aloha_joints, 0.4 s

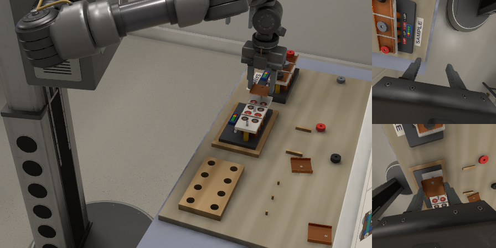R joints 104 -12 -113 74 -69 20 -81, 525 54 135, 0 -1 -100, 97 -23 0, 49. L joints 121 47 -122 124 -72 13 60, 440 327 190, 0 0 -100, -97 23 0, 63. Torso joints 744. Base. Camera 526 -1225 949, -13 79 -60, 99 16 -1
[2.109, 0.817, -2.121, 2.159, -1.257, 0.224, 1.045, 0.57, 1.811, -0.203, -1.970, 1.283, -1.206, 0.353, -1.412, 0.45, 0.744, 0.000, 0.000, 0.000]

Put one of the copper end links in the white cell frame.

[2.108, 0.818, -2.121, 2.159, -1.257, 0.224, 1.045, 0.57, 1.791, -0.212, -1.983, 1.274, -1.196, 0.336, -1.415, 0.40, 0.744, 0.000, 0.000, 0.000]
